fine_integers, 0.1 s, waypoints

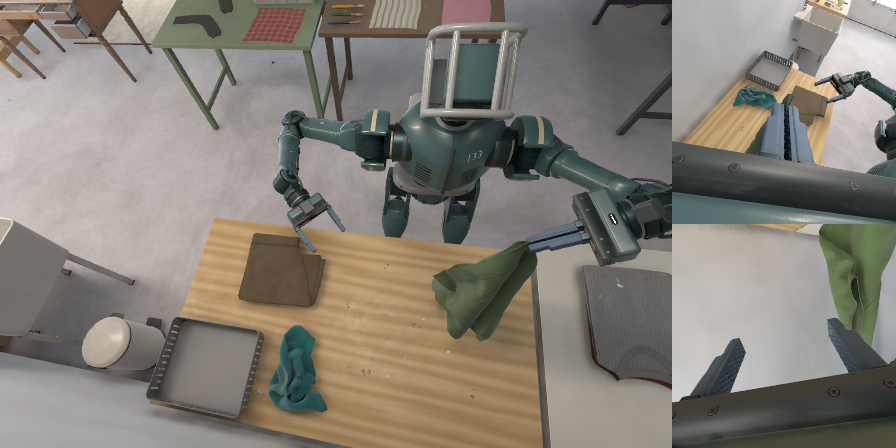R 363 -314 1173, 69 69 -21, -71 71 -2, 90. L 458 104 1472, 23 -88 -42, -97 -26 0, 3. Base. Camera 715 -135 2035, -41 -17 -90, -15 98 -11
36300,-31402,117289,-7134,16718,5407,8961,45796,10351,147216,17526,-13457,11127,292,0,0,0

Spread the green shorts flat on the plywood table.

36305,-31389,117288,-7239,16687,5359,8961,44579,10542,147395,16206,-14537,10354,0,5,42,4
